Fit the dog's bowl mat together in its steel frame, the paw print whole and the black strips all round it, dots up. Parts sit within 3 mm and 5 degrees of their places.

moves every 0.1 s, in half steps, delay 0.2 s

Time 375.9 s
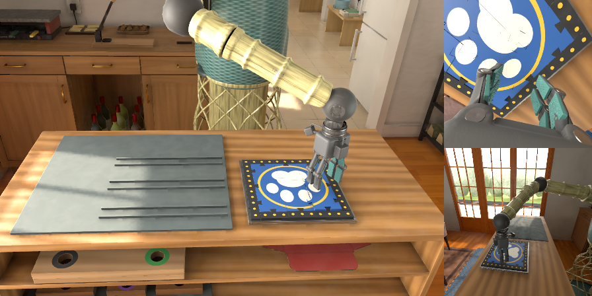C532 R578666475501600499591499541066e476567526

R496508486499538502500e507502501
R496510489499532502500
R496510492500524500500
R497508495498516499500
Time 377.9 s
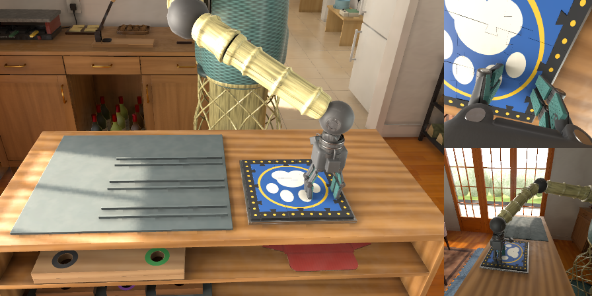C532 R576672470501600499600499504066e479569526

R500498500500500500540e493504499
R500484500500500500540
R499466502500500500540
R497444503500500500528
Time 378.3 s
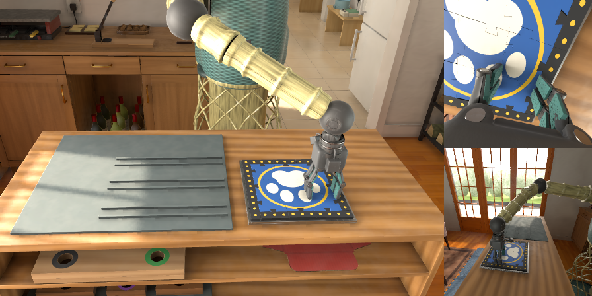C532 R576671470501600499600499504085e478569526

R493428505e482458506
R481420513e467450508
R469416521e453442512
R457418529e443440515
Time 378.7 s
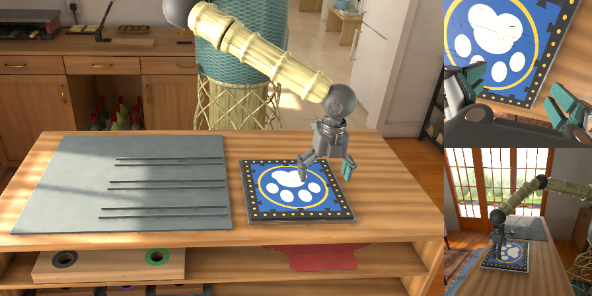C532 R574656472501600499600499504112e474559527

R450426534e436444517
R449436533e438450518
R450446531e442456519
R455454528e449464517
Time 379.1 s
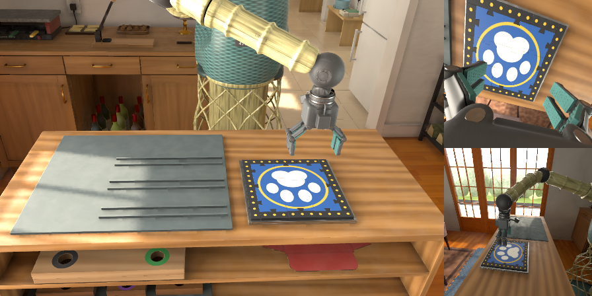C532 R564640478501600498600499504112e461547531

R462460526e457470516
R471468522e467476514
R477476517e472484511
R484480510
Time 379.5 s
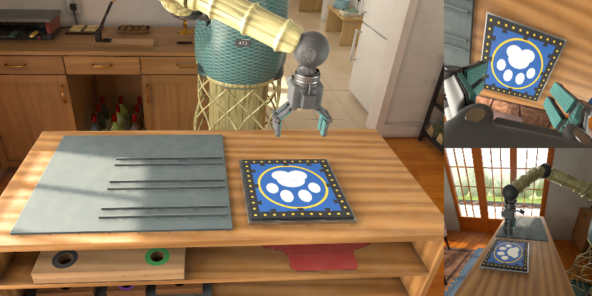C532 R555631484501600498600499504112e451540535

R489488507
R495496503
R499498502
hold
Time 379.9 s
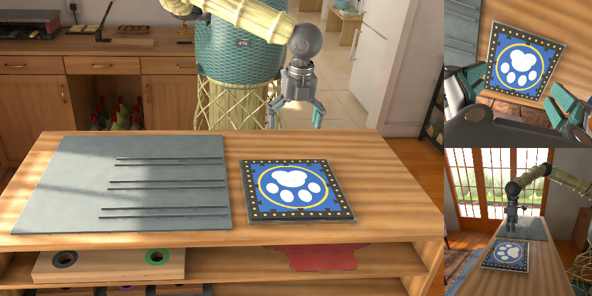C532 R552628486501600499600499504112e448538536

hold
R500500500
hold
hold
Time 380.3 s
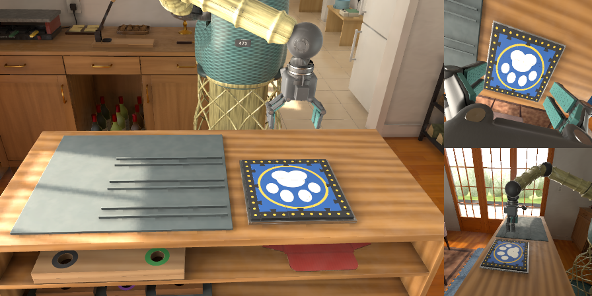C532 R552628486501600499600499504112e448537536

hold
hold
hold
hold
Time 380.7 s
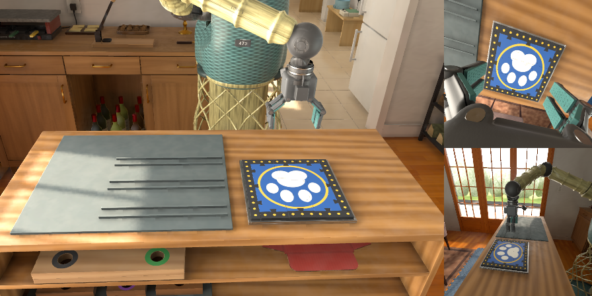C532 R552628486501600499600499504112e448537536

done
